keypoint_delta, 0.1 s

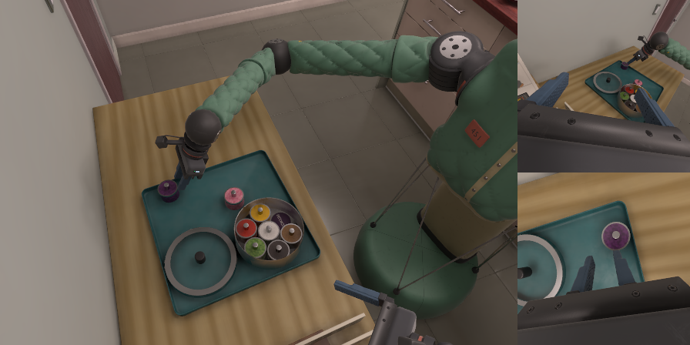R -226 849 567, -42 90 -15, -34 0 94, 32. L 107 610 139, -82 33 46, 50 3 87, 110. Camera 950, 0 82 57, 100 1 0

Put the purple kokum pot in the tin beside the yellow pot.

R475507514496500503500500504 L500500500500500500500500500
